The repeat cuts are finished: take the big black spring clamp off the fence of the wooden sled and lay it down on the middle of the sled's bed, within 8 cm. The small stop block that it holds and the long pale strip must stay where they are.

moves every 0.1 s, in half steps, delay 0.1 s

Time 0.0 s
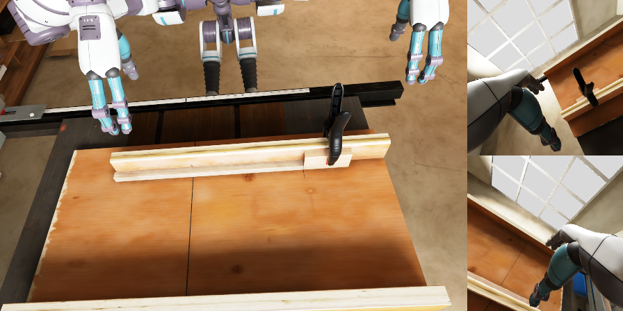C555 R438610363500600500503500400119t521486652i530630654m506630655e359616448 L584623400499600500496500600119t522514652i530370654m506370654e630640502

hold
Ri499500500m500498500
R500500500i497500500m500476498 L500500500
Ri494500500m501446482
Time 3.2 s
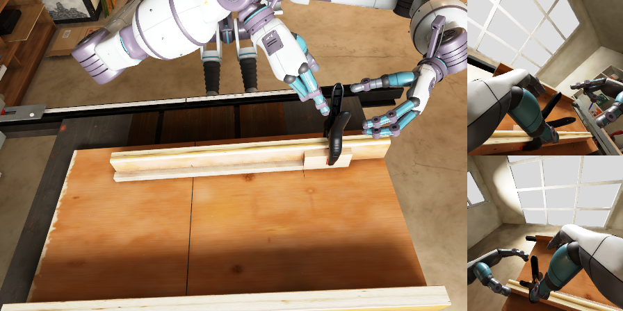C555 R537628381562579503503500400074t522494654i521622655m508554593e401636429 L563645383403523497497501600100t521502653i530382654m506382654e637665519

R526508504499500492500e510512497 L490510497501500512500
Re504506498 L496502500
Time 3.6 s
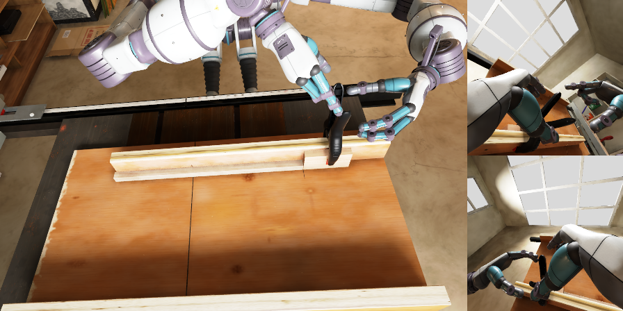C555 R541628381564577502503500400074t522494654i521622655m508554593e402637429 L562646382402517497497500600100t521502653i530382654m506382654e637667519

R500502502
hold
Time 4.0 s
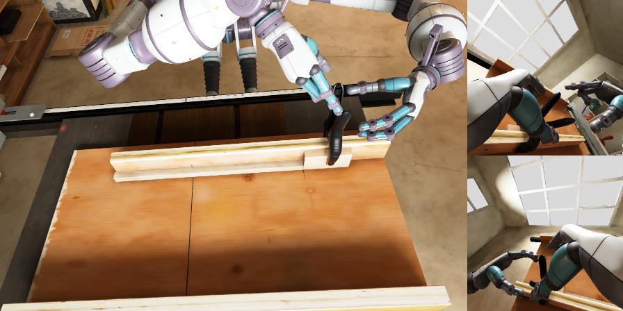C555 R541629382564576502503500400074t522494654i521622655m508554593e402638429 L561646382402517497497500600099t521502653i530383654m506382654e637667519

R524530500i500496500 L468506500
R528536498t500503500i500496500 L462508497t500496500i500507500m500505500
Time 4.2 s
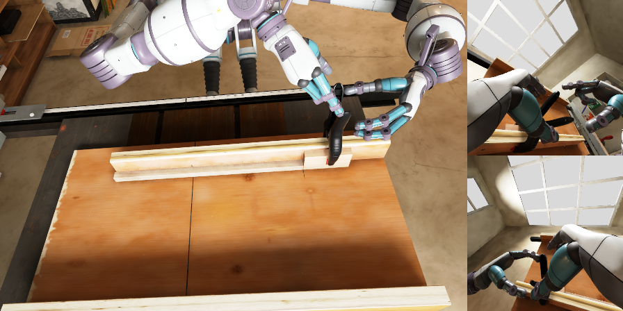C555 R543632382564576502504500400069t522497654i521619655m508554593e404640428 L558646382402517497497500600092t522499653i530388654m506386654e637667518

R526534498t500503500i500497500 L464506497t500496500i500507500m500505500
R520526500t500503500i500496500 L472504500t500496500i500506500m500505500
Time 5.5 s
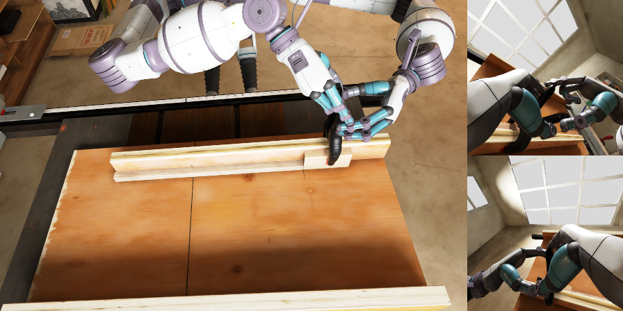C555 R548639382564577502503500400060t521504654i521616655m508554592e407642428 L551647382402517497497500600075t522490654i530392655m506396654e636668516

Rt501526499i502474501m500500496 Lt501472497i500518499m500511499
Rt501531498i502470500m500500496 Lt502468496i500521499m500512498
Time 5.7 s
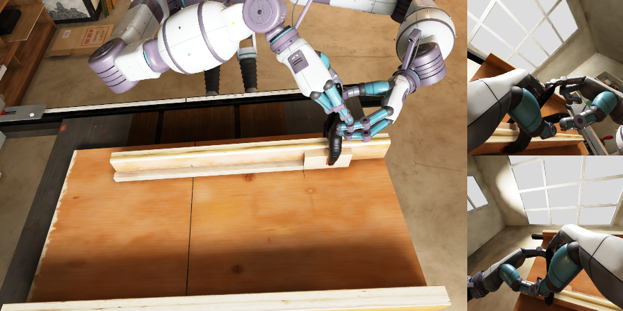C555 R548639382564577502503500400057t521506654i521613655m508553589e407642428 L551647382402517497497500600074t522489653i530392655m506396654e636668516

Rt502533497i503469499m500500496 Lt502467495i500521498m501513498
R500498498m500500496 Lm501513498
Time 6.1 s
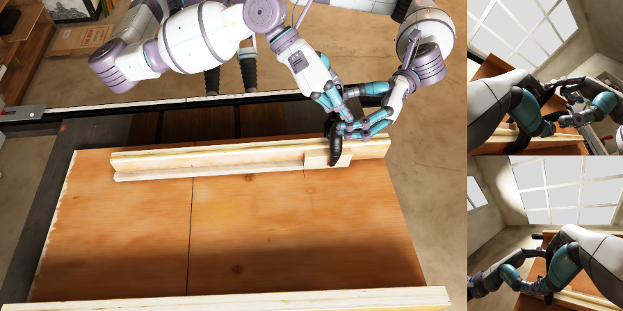C555 R548639381564577502504500400049t522511654i522608656m508554584e408642428 L551647382402517497497500600068t522485653i530396655m506399654e636668515

hold
Rm500501497
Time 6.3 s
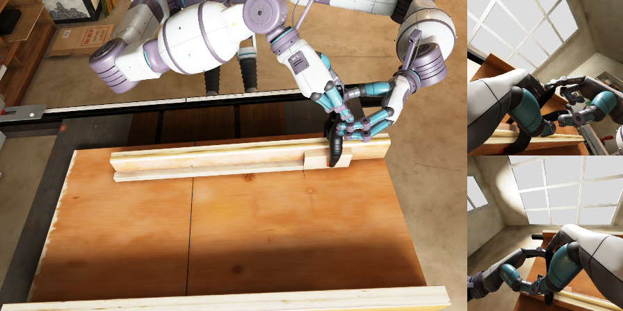C555 R548639380564577502503500400048t523512654i522608656m509554582e408642427 L551648381402517497497500600067t522485653i530396655m506399654e636669515

hold
hold
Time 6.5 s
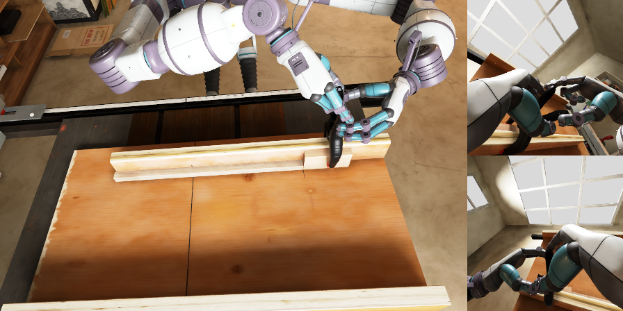C555 R548639380564576502504500400048t523512654i522608656m509554580e408642427 L551648381402518497497500600067t522485653i530396655m506399654e636669515

R500498500t500527497m500502499
hold
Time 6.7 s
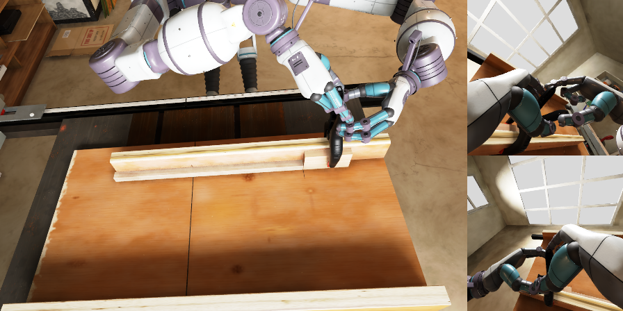C555 R548639380564577502503500400049t522512654i522608656m509556579e408642427 L551647381402518497497500600067t522485653i530396655m506399654e636669515

hold
R498498500500500500500
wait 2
R500490498 L500492498
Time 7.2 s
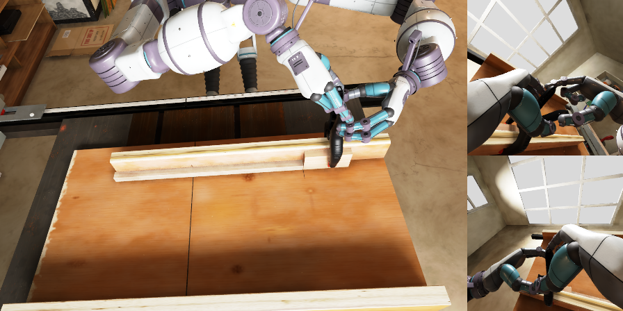C555 R548639380564577502503500400049t522512654i522608656m509556579e408642427 L551647381402518497497500600067t522485653i530396655m506399654e636668515

R500480498 L500482498
R500466498 L500468498
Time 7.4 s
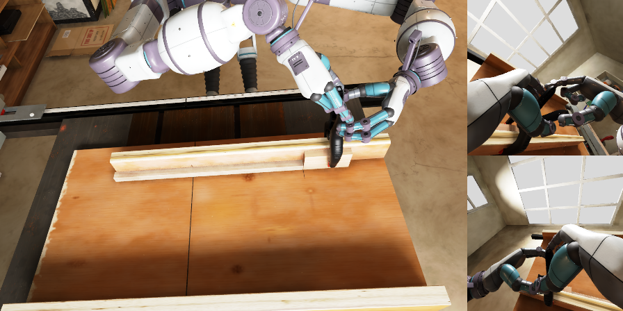C555 R548637380564577503503500400049t522512654i522608656m509556579e408641428 L551646381402518497497500600066t522485653i530396655m506399654e635668514

R498456500t501531495i502469496 L500458500
R498446500 L500448500e499480490
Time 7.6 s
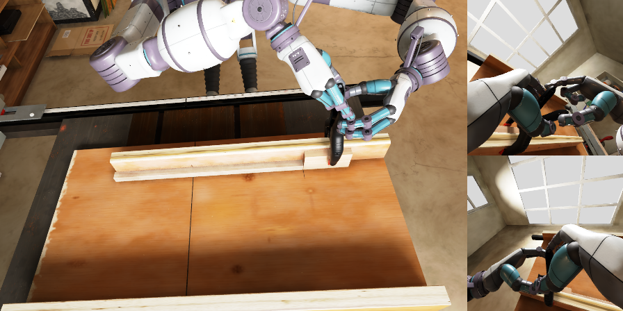C555 R548634380564577503504501400049t522512654i522608656m509556579e409639428 L551642380402517497497500600066t523484653i530396654m506399654e635667513

R500444500 L500446500
R500450502e510466505 L502452500e498492494
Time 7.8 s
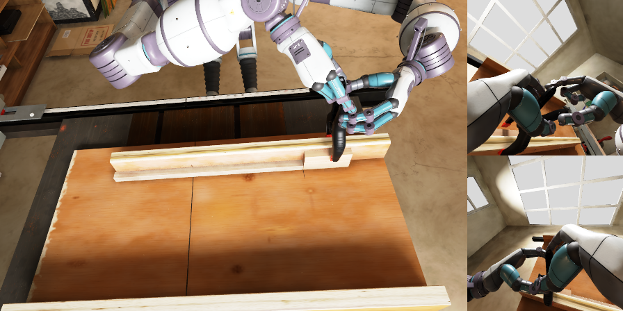C555 R548628380564577503504501400046t522514653i522605655m509556579e411636428 L550637380402518497497500600063t522483653i530398655m506400654e635665512

R500464502e504472504 L502466500t500474496e498490494
R498480500 L502482498
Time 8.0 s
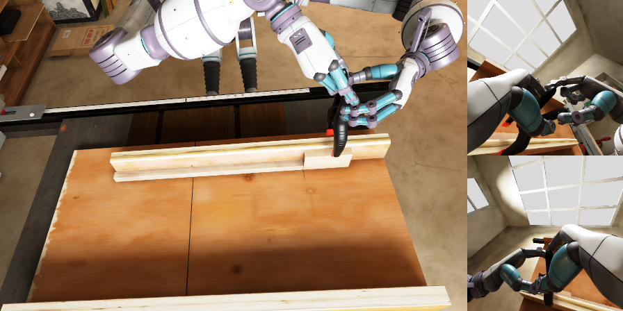C555 R548623380564577503504500400045t521515653i521605655m509556579e411632429 L551632381402518497497500600063t522482653i530398655m506401654e635664511

hold
hold
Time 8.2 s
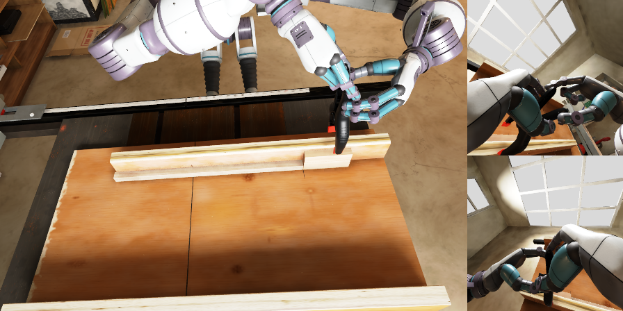C555 R548621380564577502504500400045t521515653i521605655m509556579e411632429 L551630381402518497497500600063t522483653i530398655m506401654e635663511

hold
Rt502522497i502478498
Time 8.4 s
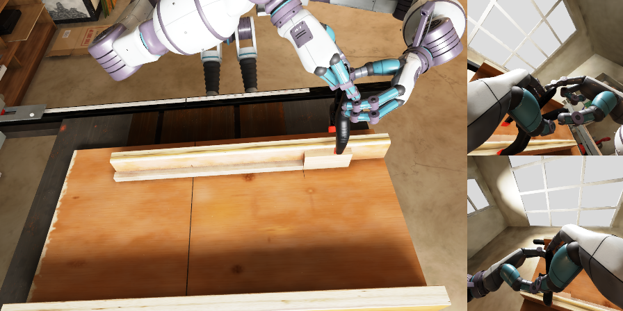C555 R548622380564577502504500400045t521515653i521605655m509556579e411632429 L551630380402518497497500600063t522483653i530398655m506401654e635663511

Rt502518499i502484500m500499501
Rt501505502i501495502m500499504
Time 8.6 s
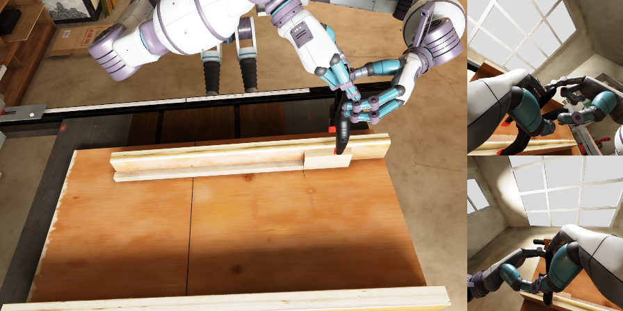C555 R549621380564577502504500400045t521515653i521606655m509556579e411632429 L551630380402518497497500600063t522483653i530398655m506401654e635663511

Rt501492502i500513500m500500507 L500500500
Rt500481500i500518498m500501509
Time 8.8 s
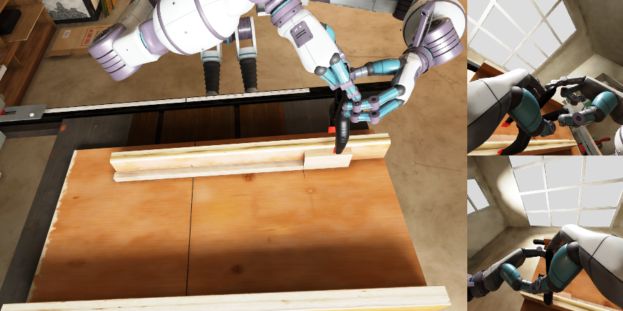C555 R548621380564577502504500400055t521508654i522612656m509555581e411632429 L551630380402518497497500600071t521488653i530395654m506398654e635663511

R500500500t500485498i500511498m500500508
Rt500493499i500504499m500499506 Lt502461495m501514498
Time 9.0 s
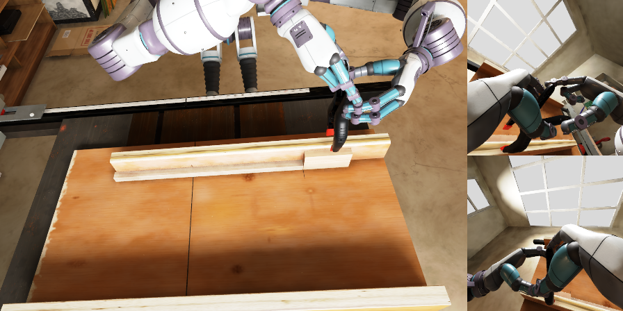C555 R548621380564576502504500400078t521492653i522627654m509556587e411632429 L551631380402518497497500600085t520497653i530388654m506394655e635663511

Rt500495499i500502500m500499505
Rm500499503
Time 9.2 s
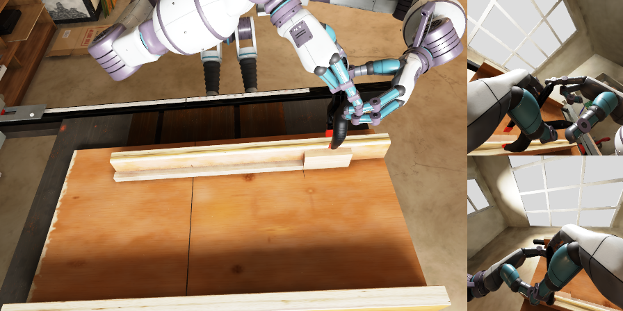C555 R548621380564576502504500400085t521487652i522629653m509555591e411632429 L551630380402518497497500600089t520499653i530387654m506393655e635663511

hold
R496494500
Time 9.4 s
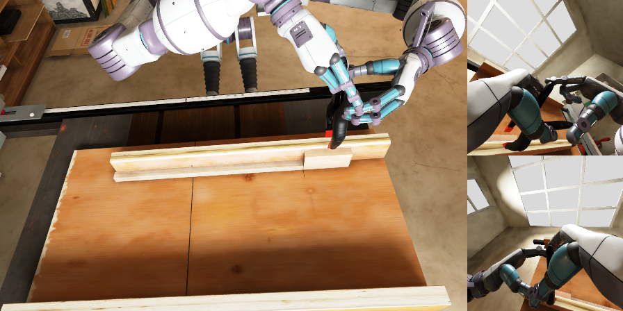C555 R548621380564576502504500400089t521483651i522632652m509554593e411632429 L551631380402517497497500600090t520499653i530386654m506392655e635663511

R486478501i500498501 L498498500
R470460502 L492498495500500498500t504456496
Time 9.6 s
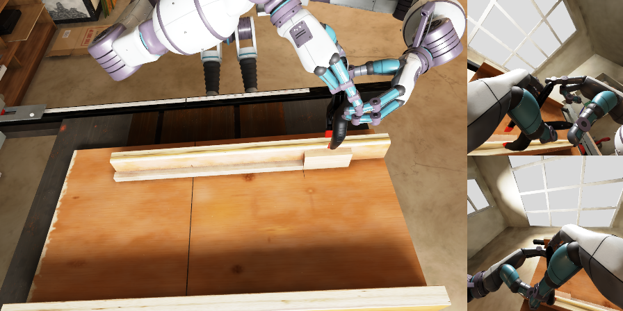C555 R548620380564577502504500400088t521483651i522631652m509554593e411631429 L551630380402517497497500600091t520500653i530385654m506391655e635663511

R445454506t501502501 L485496491499500492500
R423456506t500502501 L473494484499500488500
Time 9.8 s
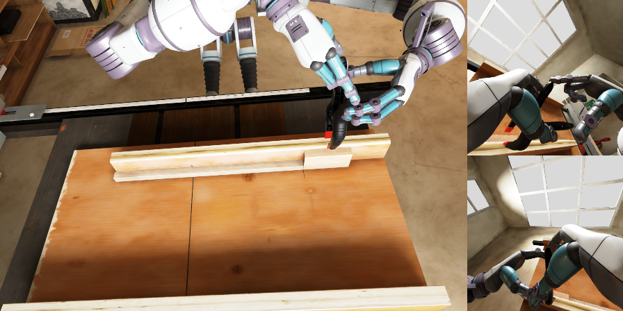C555 R544615380564576502503500400087t521484651i522629653m509554593e407629430 L550630380402519497497500600092t520500653i530384654m507391655e634663509

R405462507e429488511 L460492475499502482500
R399468508e419494514 L445490464498502474500
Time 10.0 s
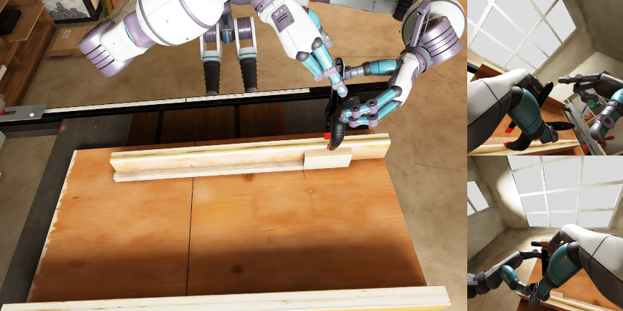C555 R535611381564576502503500400085t522486652i522629653m509554593e399629431 L547630378403524497497500600093t521501653i530384654m507391655e632662504

R395476508e417502516 L433492455499502466500
R393482510e416506518 L426494450497502464500
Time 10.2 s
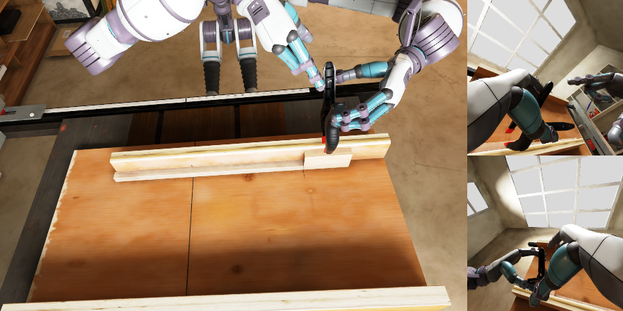C555 R524608382565576502503500400085t521486652i522629653m509554593e390629432 L540630373406534498499501600093t521501653i530384654m507391655e629659496

R391486512e414510522 L422500448497502462500
R393488512e414512526 L422502448497502462500
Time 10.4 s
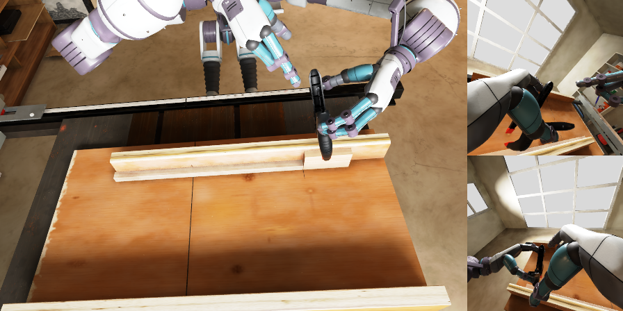C555 R512606383565576502503499400085t521486652i522629653m509554593e380630435 L532630368412547499500502600093t521501653i530384654m507391655e623654487

R393494512 L422506448497502460500
R393494512 L422510448497502460500
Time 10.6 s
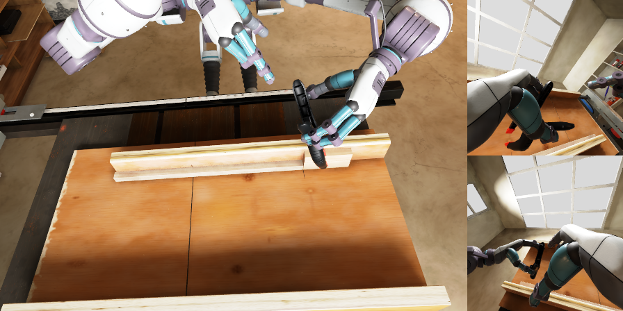C555 R500605385565576502503499400085t521486652i522629653m509554593e371632438 L524631362419559500502503600094t521501653i530383653m507391655e617650477

R393496514 L422516450497502462500t504454496i499531500e433450427
R393498514 L423522452497502462500e431450433
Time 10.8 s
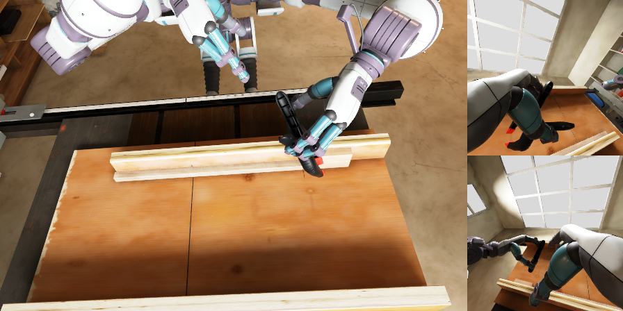C555 R488604386565576502503500400085t521486652i522629653m509554593e362634441 L516633356429570500503503600094t521501653i530383653m507391655e609645469

R394498516 L425526454497502460500e429452436
R394500516 L425532456497502460500e422458438
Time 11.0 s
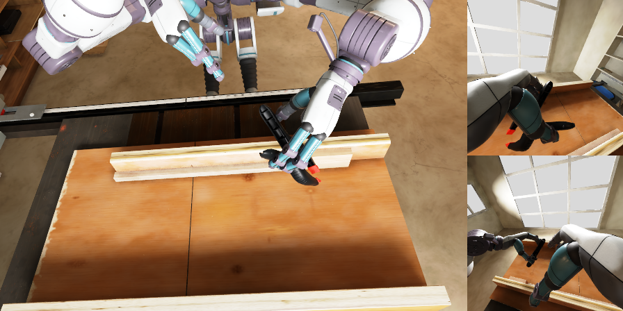C555 R476604387565576502503499400085t521486652i522629653m509554593e354637446 L508636351439579501505503600095t523501653i529382654m506390655e601640462

R394502516 L425540456497504460500e420462444
R392502518 L427544458497504462500
